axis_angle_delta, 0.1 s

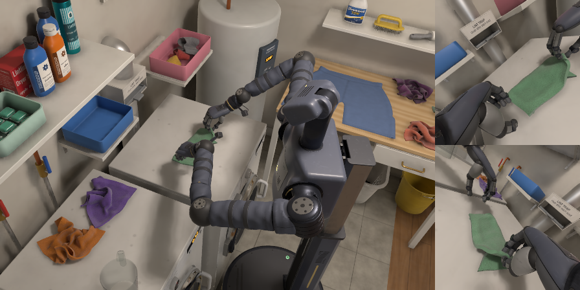R 389 -461 926, 22 10 -97, 91 33 24, 4, tips 15 39 123, 21 57 124, 4 59 125, -13 55 121, -28 57 109. L 467 -250 934, -2 -16 -99, -78 62 -9, 37, tips 15 -21 124, 21 -73 126, 4 -73 125, -13 -74 122, -28 -76 110. Base. Camera 344 933 2224, 1 -70 -71, -100 -7 6

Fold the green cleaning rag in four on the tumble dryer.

right position: -0.1 0.0 0.0; rotation: 0.09 0.18 -0.98 5.1; gripper: 0.0; thumb: 0.1 0.2 -0.1; index: 0.0 -0.2 -0.1; middle: 0.0 -0.1 0.0; ring: 0.0 0.0 0.0
left position: -1.4 -2.8 -1.9; rotation: -0.41 0.00 -0.91 3.6; gripper: 3.7; thumb: 0.0 0.0 0.0; index: 0.0 0.0 0.0; middle: 0.0 0.0 0.0; ring: 0.0 0.0 0.0; little: 0.0 0.0 0.0
base: 0.0 0.0 0.0
